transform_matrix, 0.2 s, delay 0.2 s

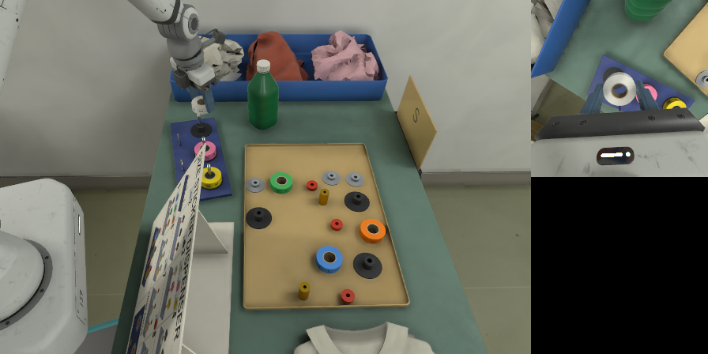R 478 400 114, 13 6 -99, 42 -91 0, 52. Base. Camera 365 -398 720, 22 62 -75, 95 -32 1
matrix: 0.896 0.424 0.132 0.478 0.420 -0.906 0.056 0.400 0.143 0.005 -0.990 0.114; gripper: 0.052
base: 0.000 0.000 0.000

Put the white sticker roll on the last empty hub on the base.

matrix: 0.896 0.425 0.128 0.467 0.421 -0.905 0.060 0.411 0.141 0.000 -0.990 0.101; gripper: 0.048
